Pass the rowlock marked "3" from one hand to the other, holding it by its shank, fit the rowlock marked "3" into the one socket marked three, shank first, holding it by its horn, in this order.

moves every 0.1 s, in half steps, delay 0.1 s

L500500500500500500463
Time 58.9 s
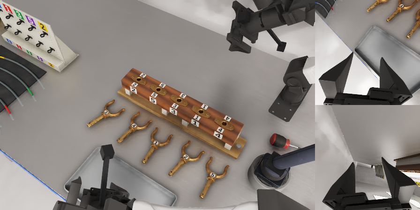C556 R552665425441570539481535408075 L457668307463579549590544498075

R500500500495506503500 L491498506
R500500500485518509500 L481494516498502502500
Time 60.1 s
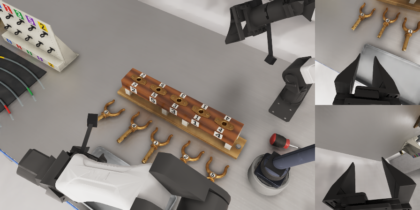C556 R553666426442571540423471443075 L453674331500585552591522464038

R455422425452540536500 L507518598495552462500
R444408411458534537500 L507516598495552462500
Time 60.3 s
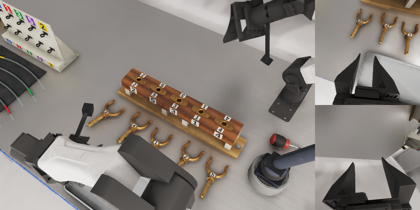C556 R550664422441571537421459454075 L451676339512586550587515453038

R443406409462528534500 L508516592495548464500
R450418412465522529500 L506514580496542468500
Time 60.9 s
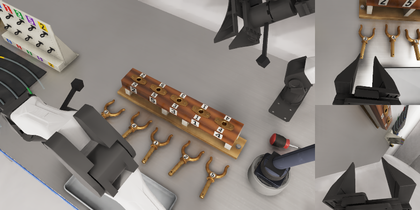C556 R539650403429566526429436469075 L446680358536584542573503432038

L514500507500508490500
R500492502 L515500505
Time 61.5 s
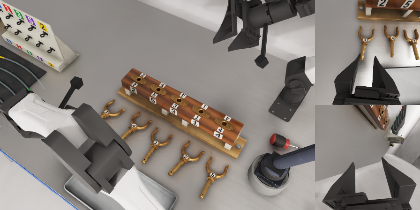C556 R538650402430566526429435473075 L447680358538583540572501430038

L483558548
L487574547495500503500
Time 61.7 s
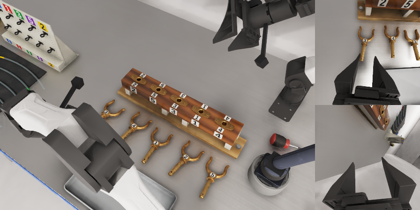C556 R538650402430566526429435473075 L447681360539583540571500430038

L501586535492500500500
L508580519491500498500
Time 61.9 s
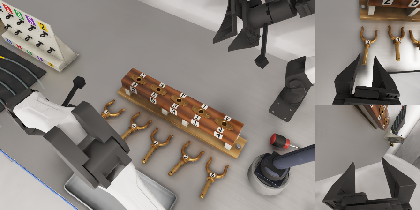C556 R538650402430566526429435473075 L446685363539584539571500430038

L508564509491500498500
L505550503
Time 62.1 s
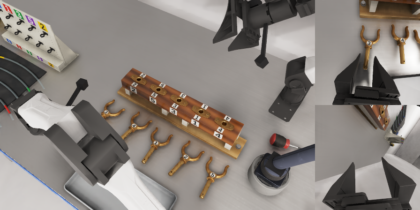C556 R538650402430566526429435473075 L447689364540584538571499429038

L506542499
hold
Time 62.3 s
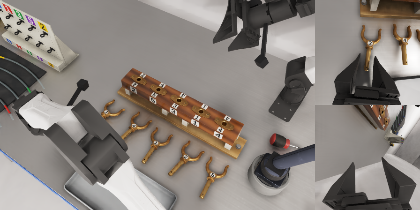C556 R538650402430566526429435473075 L447690365539584538571499429038

hold
R500492500500504498461 L507536496493500497462
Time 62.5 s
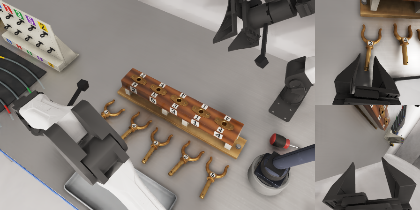C556 R538650402430566526429435473075 L447691365539584538571499429038

R496490499496508499500
R491482496493514504500 L508526498
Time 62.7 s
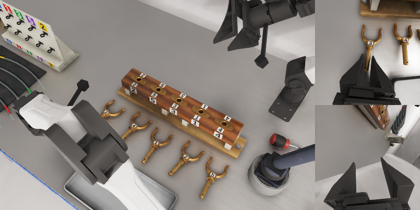C556 R538650402430567526429435473060 L447691365539584538571499429014

R473462485486516513500 L509488502501502496500
R458444474484520522500 L513444505509504494500
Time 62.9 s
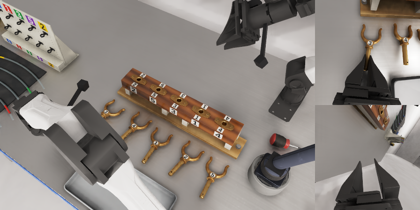C556 R537649401430567526429434475036 L447691365539584538571499429011

R447430460479520527500 L525412495514504489500
R443422450476520531500 L540382484517504484500
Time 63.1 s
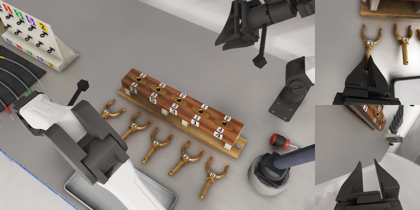C556 R535647398429565525430432479036 L447690364540584538571498429011

R438418443474520532500 L553350479527504480500
R435418440472520532500 L567322480537504480500
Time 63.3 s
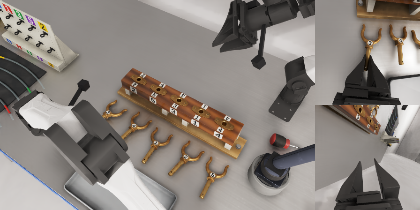C556 R532643393426563522433427483036 L449688363543582537570496429011

R432416436472520532500 L580316492543500479500
R432414436470522533500 L589326509544498477500
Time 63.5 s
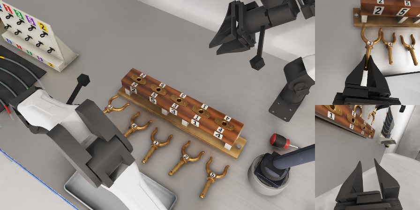C556 R529640387423561519437424488036 L453678362545579542569499428011

R432414436470520533500 L596340530546494475500
R435414438470518533500 L601350547546494473500
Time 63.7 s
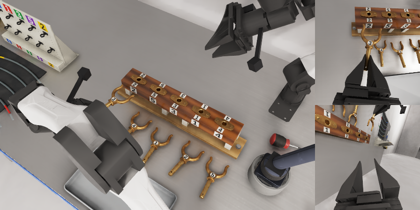C556 R525636382421559517440420494036 L458667361547574548569503428011

R432422444472514532500 L611358557546496473500
R434440454475510529500 L616362560548498474500
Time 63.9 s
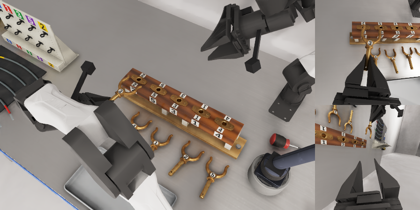C556 R522632376418556515444417500036 L465660363550568553570504429011

R436480468483506518500 L613374547546498476500
R443516481491500506500 L606390530542500477500
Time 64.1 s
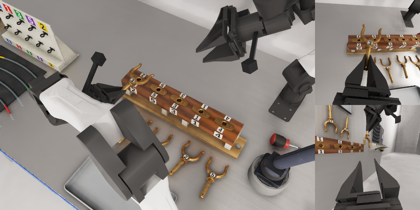C556 R518630373416553513447415505036 L474653367554561558570506429011

R453532491496500501500 L589412515535500481500
R465536497498500498500 L569430507527502484500
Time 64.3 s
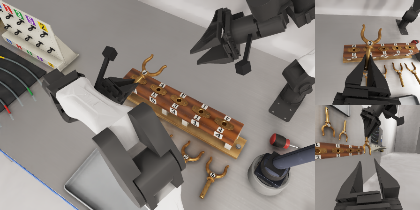C556 R514631372416552513448415506036 L482648368556555561570507429011

R477532498 L545446503
R484520501498500498500
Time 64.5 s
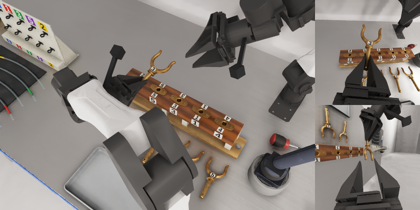C556 R512633371416553513448415506036 L486646368558552563570507429011

R488512500
L513460502515502495500
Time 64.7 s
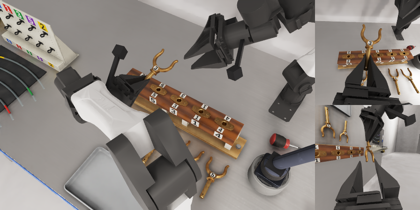C556 R512634371416553513447415506036 L487646369558551563571507429011

L513460502
hold
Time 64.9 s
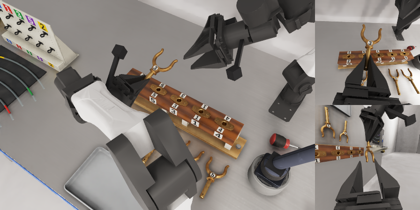C556 R511634371416553513447415506036 L487646369558551564571507430011

hold
R484512499498498500500
R476516501496496503500
R465526509494498501500
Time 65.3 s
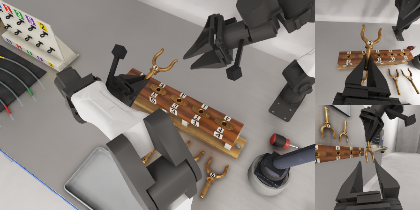C556 R511634371416553513448415507036 L487646369558551564571507430011

R458536516494500501500
R455544519496500499500
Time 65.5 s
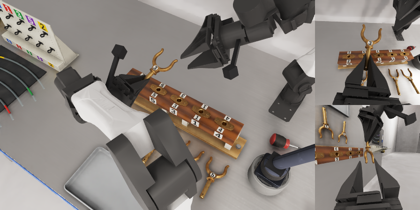C556 R509635372416553513448415508036 L487646369558551564571507430011

R454548517498500498500
R458542513498498498500
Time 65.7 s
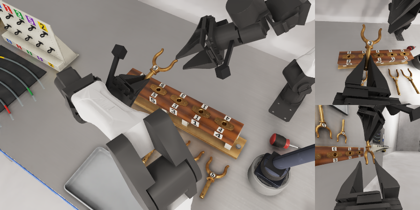C556 R506638374417554514447416510036 L487646369558551564571507430011

R463534507
R471528506500496498500
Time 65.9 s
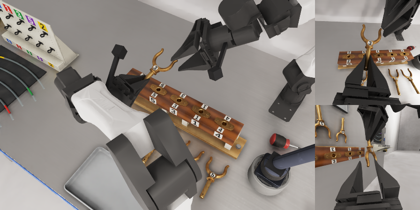C556 R504641376417554514447416511036 L487646369558551564571507430011

R478526502
hold
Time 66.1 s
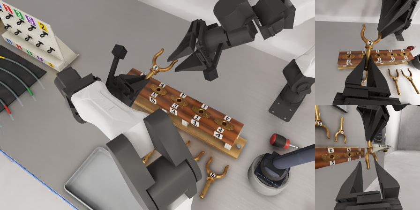C556 R502642376417555514446416511036 L487646369558551564571507430011

R490518500
hold
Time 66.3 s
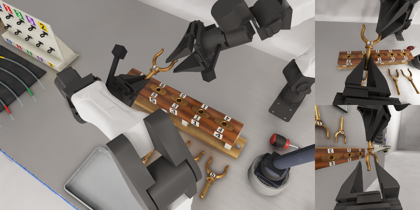C556 R501642376417555513446416511036 L487646369558551564571507430011

hold
R496516503500498498464
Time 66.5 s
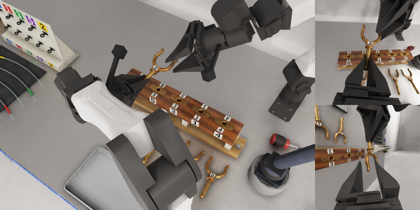C556 R501642376417554513447416511036 L487646369558551564571507430011

hold
R496518503
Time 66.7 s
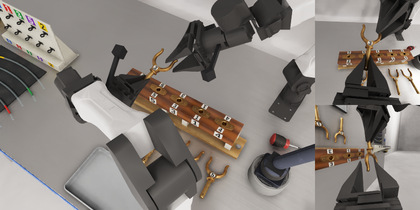C556 R501642376417554513447416511023 L487646369558551564571507430011

hold
hold
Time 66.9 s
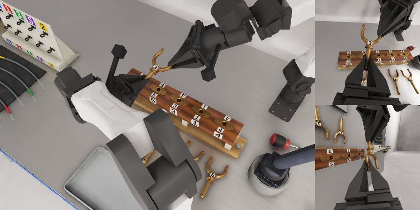C556 R501642376417554513447416511010 L487646369558550564571507430011

hold
L514462499516504497539
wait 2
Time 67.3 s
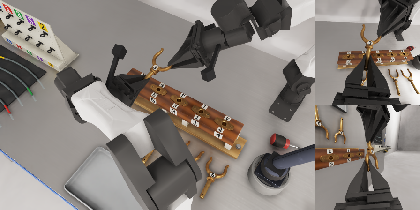C556 R501642376417554513447416511010 L487645369558550564571507430018

hold
hold
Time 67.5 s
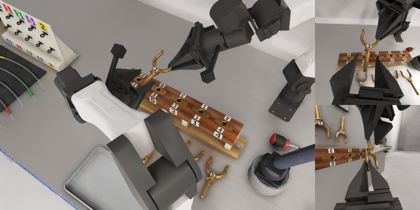C556 R501644376418556513445417510010 L488644369559548565571508430050

hold
L505486493504502499500
L495500483495504497500
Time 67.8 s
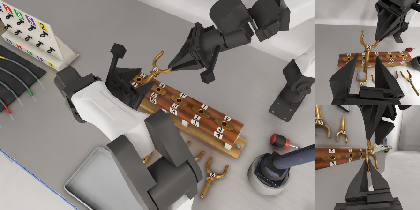C556 R501644376418556513445417510010 L488644369560547565571508430050

R494502501506494501500 L481504467487504498500
R494502501518486498500 L468500451484504501500
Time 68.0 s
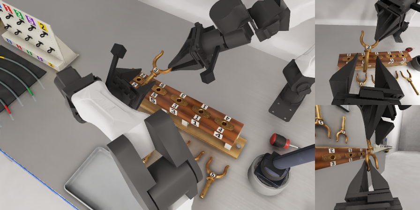C556 R501644376418556513445417510010 L488644368560548564570507429050

R494502501540472496500 L448494445481500506500
R492498502564454493500 L439492441478498513500
